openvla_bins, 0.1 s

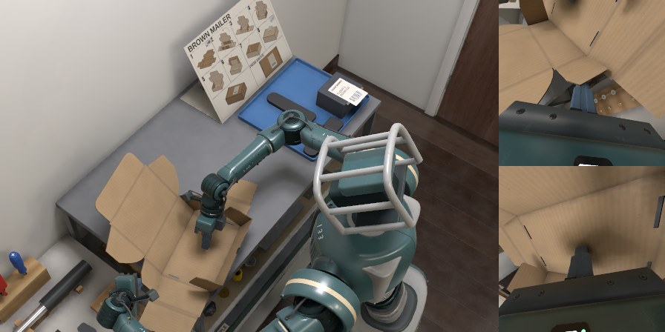R -128 231 1882, -16 83 53, 32 -47 82, 0. L -306 324 1769, 15 -18 97, 3 98 18, 0. Base. Camera 1666, 2 -60 -80

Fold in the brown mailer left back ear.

128 128 128 128 128 128 0 136 123 126 120 126 135 0 128 128 128
